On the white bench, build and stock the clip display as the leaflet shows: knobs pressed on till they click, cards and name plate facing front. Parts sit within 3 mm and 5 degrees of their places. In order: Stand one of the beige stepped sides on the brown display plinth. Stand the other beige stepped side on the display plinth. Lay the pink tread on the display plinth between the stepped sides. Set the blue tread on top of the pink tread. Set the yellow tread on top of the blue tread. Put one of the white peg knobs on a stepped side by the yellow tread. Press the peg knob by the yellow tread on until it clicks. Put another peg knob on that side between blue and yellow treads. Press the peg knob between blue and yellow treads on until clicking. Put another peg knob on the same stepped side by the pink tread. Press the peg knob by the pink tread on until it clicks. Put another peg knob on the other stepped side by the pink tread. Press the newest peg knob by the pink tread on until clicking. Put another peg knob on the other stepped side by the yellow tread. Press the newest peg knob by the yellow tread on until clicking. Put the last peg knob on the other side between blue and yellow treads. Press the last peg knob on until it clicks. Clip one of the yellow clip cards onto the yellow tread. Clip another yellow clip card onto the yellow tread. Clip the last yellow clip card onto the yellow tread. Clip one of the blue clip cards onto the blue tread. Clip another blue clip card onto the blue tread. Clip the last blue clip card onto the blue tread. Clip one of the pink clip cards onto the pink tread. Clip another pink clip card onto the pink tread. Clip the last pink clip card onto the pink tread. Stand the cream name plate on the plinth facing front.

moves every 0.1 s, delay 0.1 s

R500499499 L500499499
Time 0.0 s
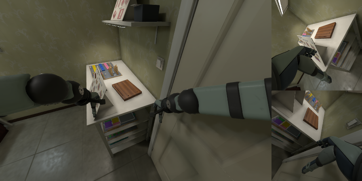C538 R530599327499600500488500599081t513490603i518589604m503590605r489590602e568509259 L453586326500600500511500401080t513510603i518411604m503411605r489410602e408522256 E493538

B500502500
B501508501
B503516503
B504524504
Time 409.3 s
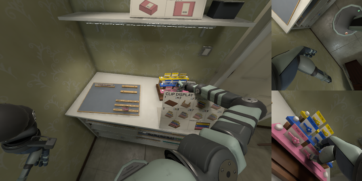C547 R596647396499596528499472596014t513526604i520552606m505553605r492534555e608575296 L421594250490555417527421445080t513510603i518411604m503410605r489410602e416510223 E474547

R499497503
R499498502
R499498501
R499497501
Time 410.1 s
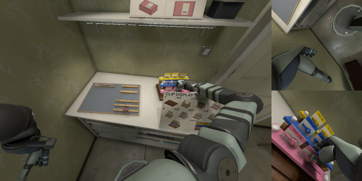C547 R595647398499596528499472596014t513526604i520552606m505553605r492534555e606573299 L421594250490555417527421445080t513510603i518411604m503410605r489410602e416510223 E474547

hold
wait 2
R500498499
R500498500
R499498500
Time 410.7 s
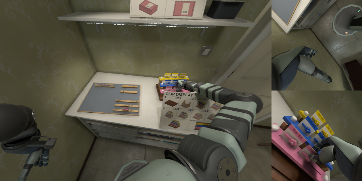C547 R596647398499596528499472596014t513526604i520552606m505553605r492534555e606573300 L421594250490555417527421445080t513510603i518411604m503410605r489410602e416510223 E474547

R499498500
hold
R499499499
hold
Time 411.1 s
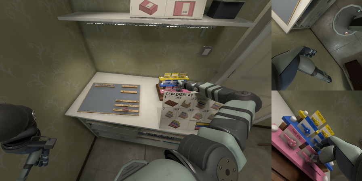C547 R595647399499596528499472596014t513526604i520552606m505553605r492534555e605572300 L421594250490555417527421445080t513510603i518411604m503410605r489410602e416510223 E474547

R500498499
R500498499
hold
hold
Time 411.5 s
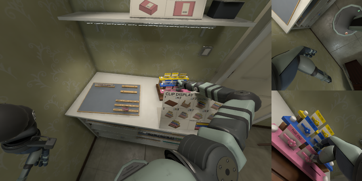C547 R595647399499596528499472596014t513526604i520552606m505553605r492534555e605572301 L421594250490555417527421445080t513510603i518411604m503410605r489410602e416510223 E474547

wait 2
R502503494499501500500
R505505491498501500500
R504495493
R501481497
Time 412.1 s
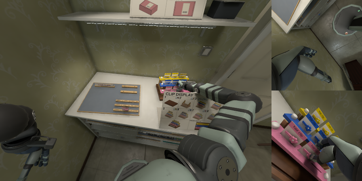C547 R597647397499596526499474596014t513526604i520552606m505553605r492534555e606573298 L421594250490555417527421445080t513510603i518411604m503410605r489410602e416510223 E474547

R500474498
R499472498
R499471498
R497470497499501500500
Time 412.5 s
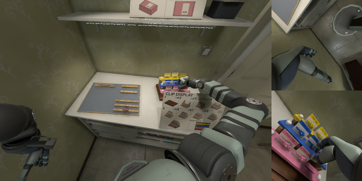C547 R597635397499596527499473596014t513526604i520552606m505553605r492534555e610577293 L421594250490555417527421445080t513510603i518411604m503410605r489410602e416510223 E474547

R483475495498503502500
R466480492496505504500
R454488490495507505500
R448493489495509506500
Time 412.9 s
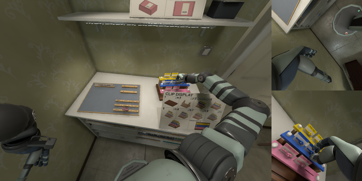C547 R584627395496598522508479597014t513526604i520552606m505553605r492534555e608573295 L421594250490555417527421445080t513510603i518411604m503410605r489410602e416510223 E474547

R447496488495509506500
R447496488495508506500
R446496487495508506500
R446497486495507506500
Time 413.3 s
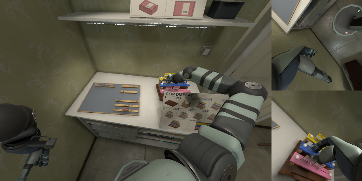C547 R560626389489598514522488597014t513526604i520552606m505553605r492534555e599559306 L421594250490555417527421445080t513510603i518411604m503410605r489410602e416510223 E474547

R447498485496506505500
R447498484497505504500e466483522
R448499481498503503500
R449500479498501502500
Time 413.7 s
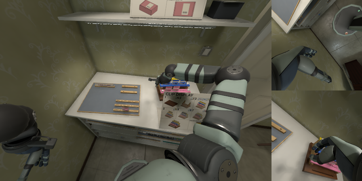C547 R537627382485598510529495596014t513526604i520552606m505553605r492534555e584551315 L421595250490555417527421445080t513510603i518411604m503410605r489410602e416510223 E474547

R449501478498500500500
R449501476499499498500
R449502474501497497500
R450503472501495497500e451495510
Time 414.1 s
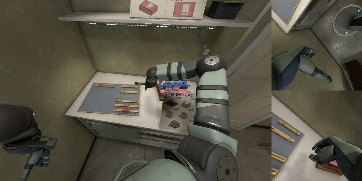C547 R515628372487599508527495596014t513526604i520552606m505553605r492534555e564545322 L421595250490555417527421445080t513510603i518411604m503410605r489410602e416510223 E474547

R452503471501494496500e450498507
R453504471502493495500e445496502
R452505470502493494500e437491495
R453506470502493494500e436493489
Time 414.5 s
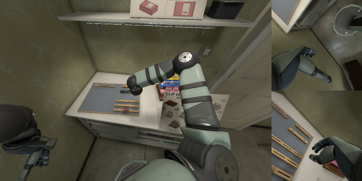C548 R494630360494599510517491598014t513526604i520552606m505553605r492534555e539542322 L421594250490555417527421445080t513510603i518411604m503410605r489410602e416510223 E474547

R457515473502493495500e438500486
R465527477502494496500e446513489
R480537486
R494543495
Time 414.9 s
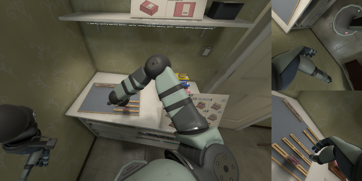C547 R480641351500599512509488599014t513526604i520552606m505553605r492534555e518547319 L422595250490555417527421445080t513510603i518411604m503410605r489410602e417510224 E474547

R500536499500499500500
R501524500
R501511499
hold
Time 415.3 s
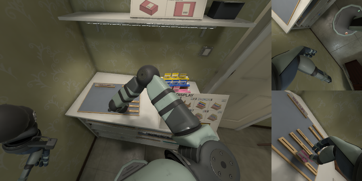C548 R479653350500599512508488599014t513526604i520552606m505553605r492534555e513556319 L422595250490555417527421445080t513510603i518411604m503410605r489410602e416510223 E474547

hold
hold
hold
hold
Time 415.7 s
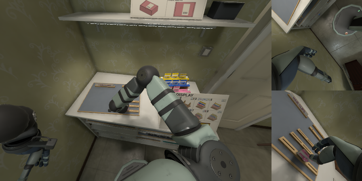C547 R479653351500599512508488599014t513526604i520552606m505553605r492534555e513556319 L422595250490555417527421445080t513510603i518411604m503410605r489410602e417510223 E474547

hold
R502500500
R503500500
hold
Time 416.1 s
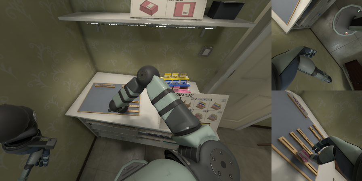C547 R479653351500599512508488599014t513526604i520552606m505553605r492534555e513556320 L422595250490555417527421445080t513510603i518411604m503410605r489410602e417510223 E474547

R501500499
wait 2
R500507499
R499514498500501500500
R499515498
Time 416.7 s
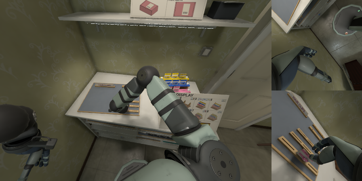C547 R479656351500599512508488599014t513526604i520552606m505553605r492534555e512559320 L422595250490555417527421445080t513510603i518411604m503410605r489410602e417510223 E474547

R500512499
R501507499
R502502499
hold
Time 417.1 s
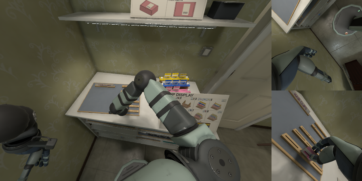C547 R479660350500599512509488599014t513526604i520552606m505553605r492534555e511562319 L422595250490555417527421445080t513510603i518411604m503410605r489410602e417510223 E474547

hold
hold
Rt500502500i500496500m500497500
Rt500504500i500494500m500495500
hold
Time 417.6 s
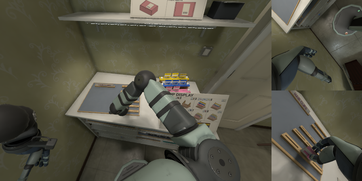C547 R479660350500599512509488599012t513527604i520551606m505551605r492534555e511562320 L422595250490555417527421445080t513510603i518411604m503410605r489410602e417510223 E474547

Rt500504500i500494499m500495500
Rt500503500i500494499m500495500
Rt499503500i500495500m500495500
Rt499504500i499498500m500496500
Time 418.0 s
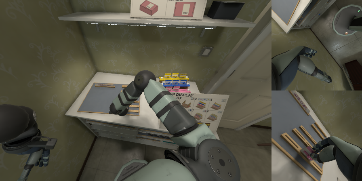C547 R479660350500599512509488599001t513531604i521544605m505545605r492534555e511562320 L422595250490555417527421445080t513510603i518411604m503410605r489410602e417510223 E474547

Rt500501499m500500499
Rt501505498i498497498m500498498r500500499
Rt501508497i499497498m500497498r500500497
hold
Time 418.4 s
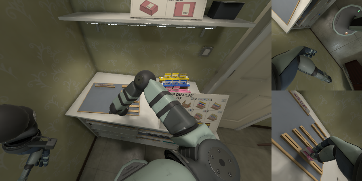C547 R479660351500599512509488599000t513531604i519542605m505543604r492534554e511562319 L422595250490555417527421445080t513510603i518411604m503410605r489410602e417510223 E474547

Rt501509497m500497499
Rr500500498
Rr500500498
Rr500500498
hold
R501494499r500500498
R501483499
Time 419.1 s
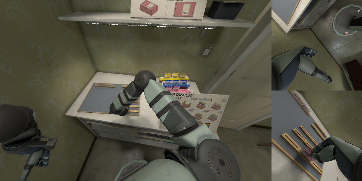C547 R479660350500599512509488599000t513531604i519542605m505543605r492534550e511561319 L422595250490555417527421445080t513510603i518411604m503410605r489410602e417510223 E474547

R509474503500499500500
R525472512500497500500t501508498r500501499
R538472519500495500500e548473511
R543474522499495500500e557476510
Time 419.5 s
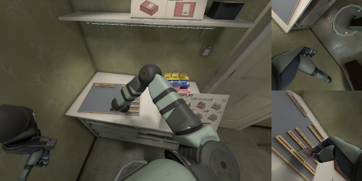C547 R486649354500599512505488599000t512531604i519541605m505543605r492534548e524550322 L422595250490555417527421445080t513510603i518411604m503410605r489410602e417510224 E474547

R545474523499495500500
R546474523500494500500t502509497r500501499
R544474521500494500500
R544474522499495500500
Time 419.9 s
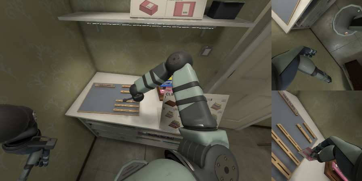C548 R505638364498599511497489599000t512531604i519541605m505543605r492535548e551540321 L421595250490555417527421445080t513510603i518411604m503410605r489410602e416510223 E474547

R542475521499495500500
R540476520500495499500
R533480517500496499500e540502486
R524486512500497500500e529504489
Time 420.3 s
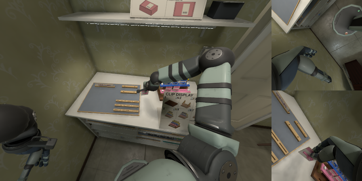C547 R522627374497599510489489599000t512531604i519541605m505543605r492535547e573539315 L421595250490555417527421445080t513510603i518411604m503410605r489410602e416510223 E474547

R514492506500498500500e515502494
R505495502
hold
hold
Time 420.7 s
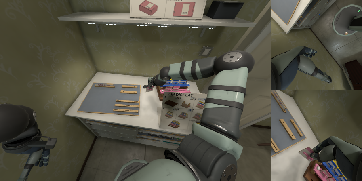C547 R528624377497599510487489599000t512531604i519541605m505543605r492535547e578539313 L421595250490555417527421445080t513510603i518411604m503410605r489410602e416510223 E474547

hold
hold
hold
R499499498
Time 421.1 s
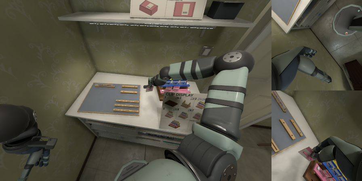C547 R528624376497599510487489599000t512531604i519541605m505543605r492535547e578539313 L421595250490555417527421445080t513510603i518411604m503410605r489410602e416510223 E474547

hold
R499499498
hold
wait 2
Ri500499499m499496498r500501500 B501493496
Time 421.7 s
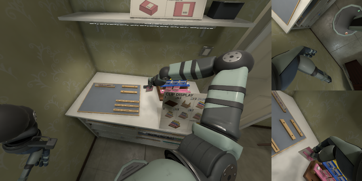C547 R527624376497599510487490599000t512531604i519542605m505543605r492535547e578539313 L421595250490555417527421445080t513510603i518411604m503410605r489410602e416510223 E474547

B502482489
B503469482
B504458477
B505451472
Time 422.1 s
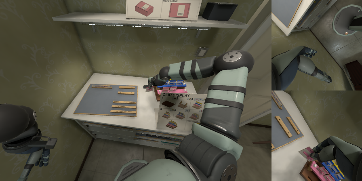C547 R529624377498599511487489599000t513531604i520542605m504543605r492536547e584539315 L422595251490555417526421444080t513510603i518411604m503410605r489410602e422510228 E474547

B505448470
B505448470
R497497496 B505451472
B504457475
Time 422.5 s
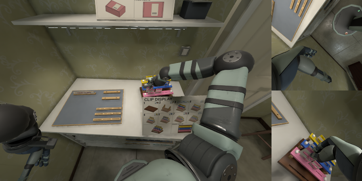C548 R527625376497599510487490599000t513531604i520542605m504543605r492536547e580539312 L421594250490555417527421445080t513510603i518411604m503410605r489410602e417510225 E474547

B503468481
B502479488
B501491495
hold
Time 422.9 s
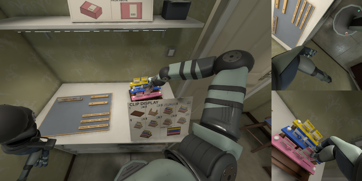C548 R526625375497599510487490599000t512531604i520542605m504543605r492536547e575539312 L420594249490555417527421445080t513510603i518411604m503410605r489410602e414510222 E474547

hold
hold
R503501500500500500500
hold
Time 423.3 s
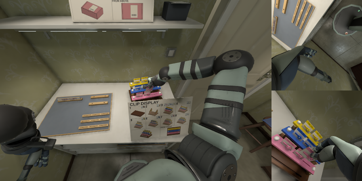C547 R528624376497599510486489599000t513531604i520542605m504543605r492536547e579539313 L422595250490555417527421445080t513510603i518411604m503410605r489410602e417510224 E474547

hold
hold
hold
hold
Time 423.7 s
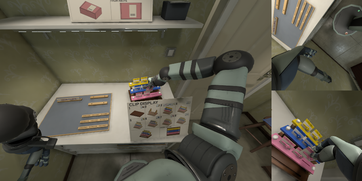C548 R527625376497599510486490599000t513531604i520542605m504543605r492536547e577539313 L421595250490555417527421445080t513510603i518411604m503410605r489410602e416510223 E474547

R507504503500499500500
R517511509500498500500
R526516514499497500500
R530519517499496500500
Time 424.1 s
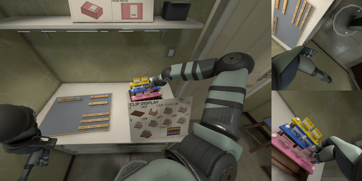C547 R532628379497599510484490598000t513531604i520542605m504543605r492536547e582543313 L421595250490555417527421445080t513510603i518411604m503410605r489410602e416510224 E474547

R528521516500496500500
R521520511500497500500
R511517506
R502513501
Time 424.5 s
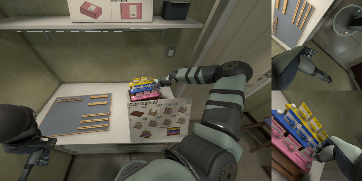C548 R543637386497600509479491597000t513531604i520542605m504543605r492536547e585550313 L421595250490555417527421445080t513510603i518411604m503410605r489410602e416510223 E474547

hold
R499501498
hold
hold
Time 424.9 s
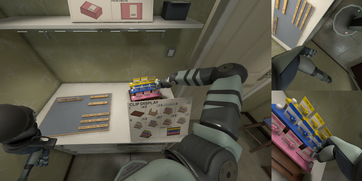C547 R543640386497600509479491597000t513531604i520542605m504543605r492536547e585551314 L421595250490555417527421445080t513510603i518411604m503410605r489410602e416510223 E474547

hold
hold
R498501499500501499500
R497503499500501497500
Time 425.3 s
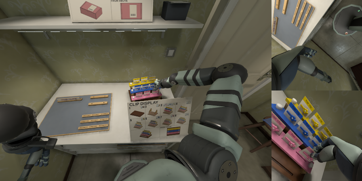C547 R543640386497600509480491597000t513531604i520542605m504543605r492536547e584551315 L421595250490555417527421445080t513510603i518411604m503410605r489410602e416510223 E474547

R497504500499502496500
R497505500499502496500
R497504500500502497500
R499503499500502498500
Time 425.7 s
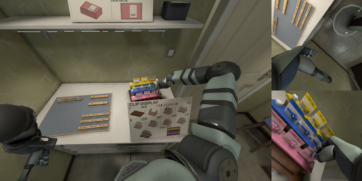C547 R542643386502600508482493598000t513532604i520542606m504543605r492536547e579550317 L421595250490555417527421445080t513510603i518411604m503410605r489410602e416510223 E474547

hold
hold
hold
hold
R499499499
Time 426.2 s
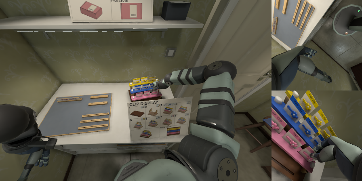C547 R542643387503600508483493598000t513532604i520542606m504543605r492536547e579550318 L421595250490555417527421445080t513510603i518411604m503410605r489410602e416510223 E474547

hold
hold
hold
R500500498500499499500
R500500498500498499500
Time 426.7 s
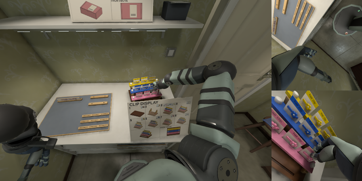C547 R542644387504600507483493598000t513532604i520542606m504543605r492536547e578550318 L421595250490555417527421445080t513510603i518411604m503410605r489410602e416510223 E474547

R500500499
R500500499
R499501498
hold
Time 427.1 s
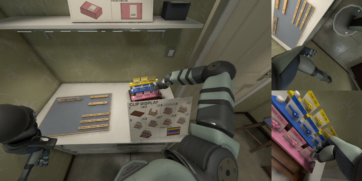C547 R542644387504600507481493598000t513532604i520542606m504543605r492536547e578551318 L421595250490555417527421445080t513510603i518411604m503410605r489410602e416510223 E474547

hold
R499499499
R499500500
hold
R499499499
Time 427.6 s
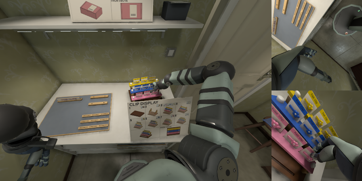C547 R541645387504600507481493598000t513532604i520542606m504543605r492536547e578551319 L421595250490555417527421445080t513510603i518411604m503410605r489410602e416510223 E474547

R498500498
R499501497501500501500
R501501498501500502500t501508498
R503501498500500504500
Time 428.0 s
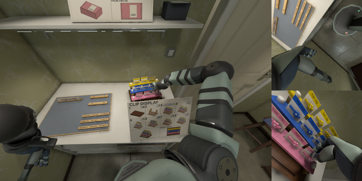C547 R541645387503600508482493598000t513532604i520542606m504543605r492536547e579552318 L421595250490555417527421445080t513510603i518411604m503410605r489410602e416510223 E474547

R503502498500500504500
R503502498500500504500
R502501499500500503500
R501500499
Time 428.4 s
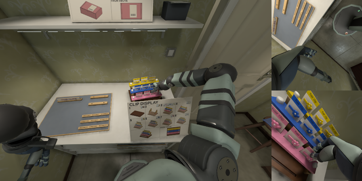C547 R542646386497600508482492598000t513532604i520542606m504543605r492536547e582553317 L421595250490555417527421445080t513510603i518411604m503410605r489410602e416510223 E474547

hold
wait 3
Rt500504499i500499500m500498499
Rt499500500i500501500m500499500
Rt500499500m500501500
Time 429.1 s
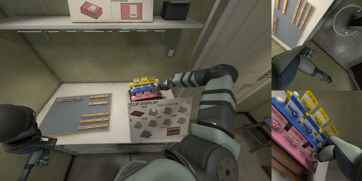C547 R542646387497600508482492598000t512531605i520543606m504543605r492536547e582553317 L421595250490555417527421445080t513510603i518411604m503410605r489410602e416510224 E474547

Rm500501500
Rt500499500i500501501m500502500
Rt500499500
Rt500495500i499505500m500505500
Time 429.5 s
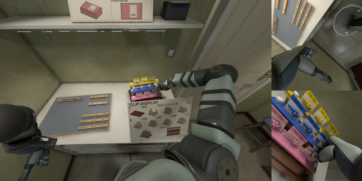C547 R542647386497600508482492598002t512530605i520544606m504545605r492536547e582554317 L421595250490555417527421445080t513510603i518411604m503410605r489410602e416510223 E474547

Rt500494500i500511501m500507500r500499504
Rt500496499i500508499r500498505
Rt500499500i501508499m501504500r500498506
Rr500499504
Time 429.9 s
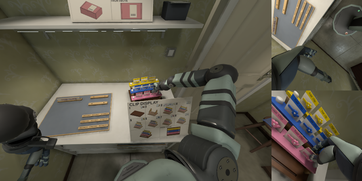C547 R542647387497600508482492598013t512525604i519550606m505552605r492534552e582554317 L421595250490555417527421445080t513510603i518411604m503410605r489410602e416510223 E474547

Ri501502499r500499503
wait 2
Rr500500501
hold
R499499499
R499499500
